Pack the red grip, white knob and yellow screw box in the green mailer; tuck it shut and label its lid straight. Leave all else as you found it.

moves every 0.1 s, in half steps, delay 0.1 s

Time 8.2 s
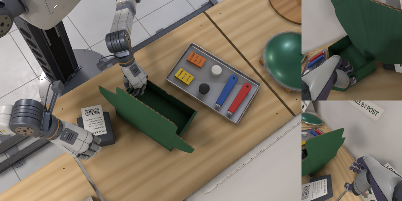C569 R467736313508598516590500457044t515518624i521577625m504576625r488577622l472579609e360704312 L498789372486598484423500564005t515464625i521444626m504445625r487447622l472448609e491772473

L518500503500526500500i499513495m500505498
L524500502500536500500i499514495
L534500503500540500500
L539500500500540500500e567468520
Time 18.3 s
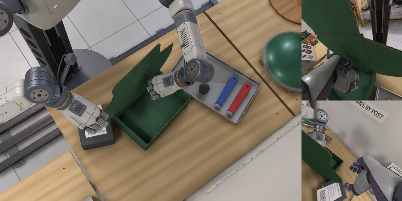C569 R472736331509598515587500450044t515518624i521577625m504576625r488577622l472579609e373718310 L525778375497598521597497524030t516478624i521432625m504433626r488437621l472413609e533731445

Ll500501500
L500514500t500492498i500504499
L499538502
L499562502l500501500
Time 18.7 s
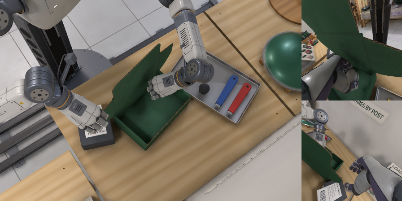C569 R472736332509598515587500450044t515518624i521577625m504576625r488577622l472579609e373718310 L525779375497598520597498525030t516478624i521432625m504433625r487437621l472415609e533732445

L500574500
L500572500
L500566500500500500500
L500552500
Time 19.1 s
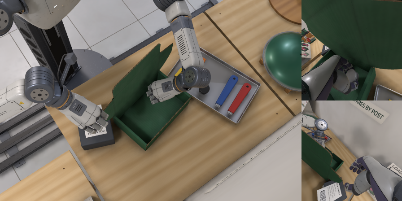C569 R472736332509599515587500450044t515518624i521577625m504576625r488577622l472579609e373718310 L525792375497598521597498525030t516478624i521432625m504433625r487437621l472416609e529736444

L500540500
L500524500
hold
L500502500
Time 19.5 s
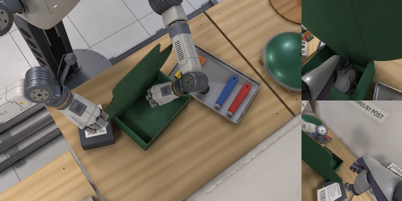C569 R472736332509598515587500450044t515518624i521577625m504576625r488577622l472579609e373718310 L525800375497598521597498525030t516478624i521432625m504433625r487437621l472416609e527738442

L500500500
hold
Lt500493499i500503499m500503499
L500498500t500498500i500501500m500501500
L500496500t500501500i500499500m500499500r500499500l500499500
L500490500t500503500i500497500m500497500r500496500l500496500
